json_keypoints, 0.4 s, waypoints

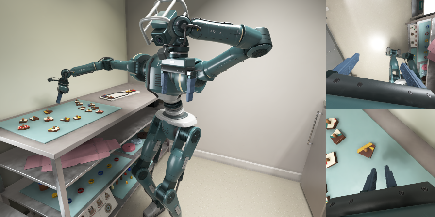R 483 -648 933, 36 -5 -93, -16 -99 -1, 22. L 318 375 1180, 0 0 -100, 0 -100 0, 110. Base. Camera 755 809 1335, -62 -71 -32, -76 65 3
{"right": {"points": [439.4, -641.7, 1045.0, 486.2, -627.3, 933.5, 479.5, -668.6, 933.2]}, "left": {"points": [317.9, 374.9, 1299.7, 318.3, 310.0, 1179.6, 318.0, 440.0, 1179.7]}, "base": [0.0, 0.0, 0.000]}

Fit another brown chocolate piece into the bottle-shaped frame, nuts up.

{"right": {"points": [514.1, -617.1, 1030.8, 564.8, -601.3, 921.2, 559.9, -642.8, 920.8]}, "left": {"points": [317.9, 375.0, 1299.6, 318.2, 310.1, 1179.6, 318.0, 440.1, 1179.6]}, "base": [-0.2, -0.1, 0.000]}
